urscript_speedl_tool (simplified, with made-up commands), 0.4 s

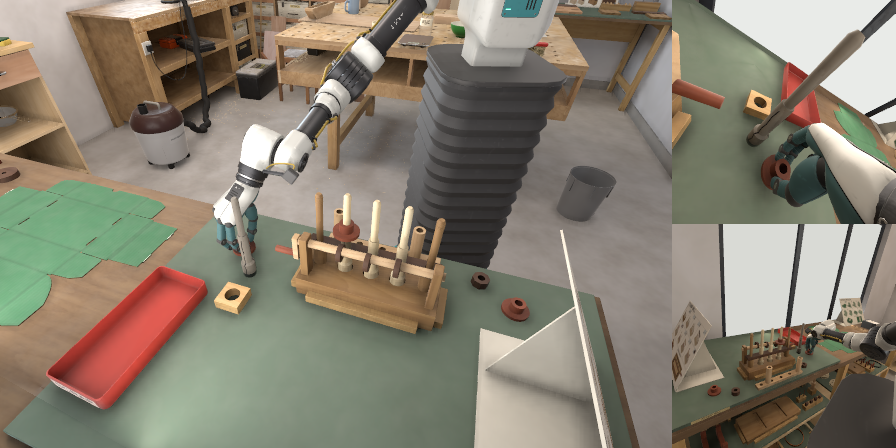R -207 555 593, 0 100 0, -64 0 -77, 21, tips 15 27 124, 24 63 125, 6 65 125, -10 41 60, -21 40 55. Base. Camera 607, 0 65 76, 100 -1 0

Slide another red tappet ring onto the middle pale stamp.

speedl(in_tool([0.061, -0.055, -0.168, 0.00, 0.00, 0.00]), a=5)
rq_move(240)
set_thumb([0.002, 0.010, -0.003])
set_index([-0.002, -0.006, -0.002])
set_middle([0.000, -0.005, -0.001])
set_ring([-0.002, 0.001, -0.003])
set_little([-0.001, 0.003, -0.005])
set_base([0.000, 0.000, 0.000])
